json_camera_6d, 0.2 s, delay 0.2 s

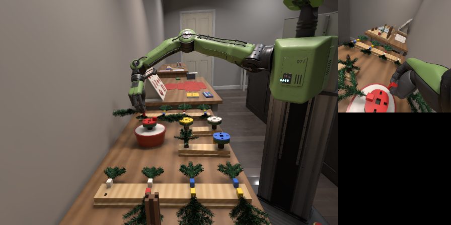R -125 -14 882, 20 95 23, -22 27 -94, 9, tips 14 34 124, 23 58 125, 7 59 125, -10 43 55. Base. Camera 1170, -5 -94 -32
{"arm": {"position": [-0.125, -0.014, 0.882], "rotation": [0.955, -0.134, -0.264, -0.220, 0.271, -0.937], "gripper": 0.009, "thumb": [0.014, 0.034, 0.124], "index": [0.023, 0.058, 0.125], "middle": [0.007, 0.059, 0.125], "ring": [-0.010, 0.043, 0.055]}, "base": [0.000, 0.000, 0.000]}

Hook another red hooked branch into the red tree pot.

{"arm": {"position": [-0.126, -0.014, 0.884], "rotation": [0.955, -0.132, -0.265, -0.222, 0.270, -0.937], "gripper": 0.000, "thumb": [0.016, 0.053, 0.118], "index": [0.021, 0.048, 0.122], "middle": [0.006, 0.050, 0.121], "ring": [-0.010, 0.042, 0.056]}, "base": [0.000, 0.000, -0.002]}
